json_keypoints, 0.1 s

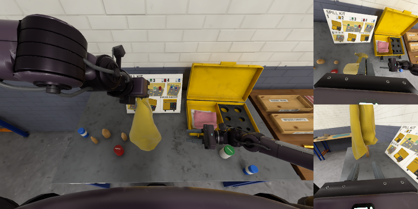R 389 -164 216, 16 96 -24, 99 -16 -1, 38. L 427 49 479, 49 -31 -81, -21 -95 24, 2. Base. Head 0 52. Camera 131 -2 799, 62 0 -78, 0 -100 0
{"right": {"points": [370.4, -279.2, 243.9, 360.3, -159.4, 215.8, 418.0, -168.8, 215.4]}, "left": {"points": [368.5, 86.3, 576.5, 425.0, 38.6, 481.3, 429.6, 59.3, 476.1]}, "base": [0.0, 0.0, 0.000], "head": [0.000, 0.899]}

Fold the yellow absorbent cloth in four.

{"right": {"points": [379.8, -273.7, 245.3, 363.9, -154.4, 217.6, 422.0, -161.1, 217.1]}, "left": {"points": [373.8, 96.0, 577.0, 423.0, 42.4, 481.1, 429.6, 60.7, 476.3]}, "base": [0.0, -0.2, 0.000]}
